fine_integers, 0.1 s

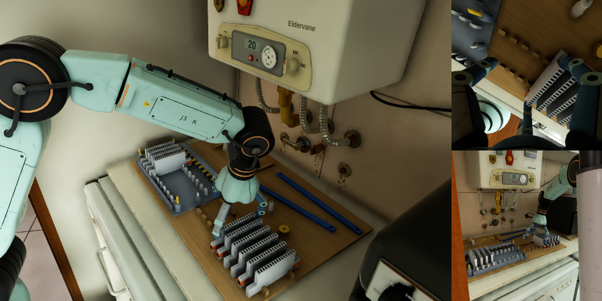R 445 -94 71, 1 25 -97, -3 -97 -25, 115, tips 0 -63 146, 56 35 146, -57 35 146. Base. Camera 118 -526 580, 50 69 -53, 82 -58 1
44452,-9352,7121,-28911,448,-70,11480,0,-6267,14643,5625,3524,14587,-5703,3546,14575,0,0,0

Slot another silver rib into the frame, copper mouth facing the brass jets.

44453,-9354,7420,-28910,448,-69,9993,0,-6291,14638,5240,3556,14609,-5328,3599,14596,-11,-13,-1
